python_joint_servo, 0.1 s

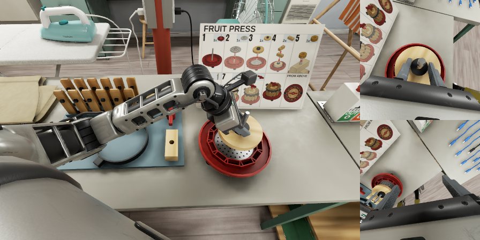R joints 108 35 -104 62 -76 94 -155, 562 -273 301, 0 0 -100, 0 -100 0, 110. L joints 31 23 -43 111 -134 74 -9, 447 2 136, 34 -57 -75, -88 -46 -4, 42. Torso joints 460. Base. Head 26 52. Camera 108 33 527, 56 27 -78, 43 -90 0
right.servo_j([1.877, 0.617, -1.810, 1.080, -1.324, 1.636, -2.700])
right.gripper.move(0.110)
left.servo_j([0.547, 0.408, -0.751, 1.943, -2.340, 1.285, -0.165])
left.gripper.move(0.042)
torso.move(0.460)
base.move(0.000, 0.000, 0.000)
head.move(0.449, 0.901)

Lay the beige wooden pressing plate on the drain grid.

right.servo_j([1.878, 0.618, -1.810, 1.083, -1.324, 1.636, -2.699])
left.servo_j([0.545, 0.408, -0.752, 1.945, -2.337, 1.286, -0.163])
left.gripper.move(0.033)
